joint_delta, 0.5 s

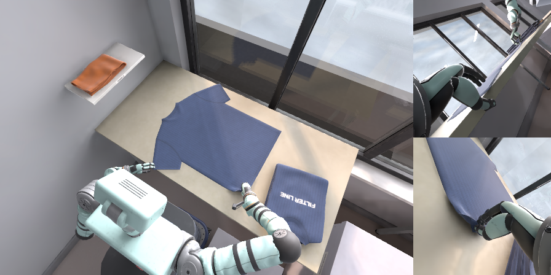R joints -63 142 33 118 -4 -21 127, 438 -272 23, 4 2 -100, 88 47 4, 0, tips 16 37 102, 18 49 105, 8 47 105. L joints -29 13 18 125 122 -67 -65, 295 250 8, 53 -48 -70, -52 47 -71, 44, tips 12 -11 104, 18 -68 105, 3 -67 105. Torso joints 211. Base. Camera 140 -255 1151, 38 25 -89, 50 -87 -3

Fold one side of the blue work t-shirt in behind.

R527496483511513505492500t503530481i498475487m497487493 L500500500500500500500501t500500500i500500500m500500500 B500500500
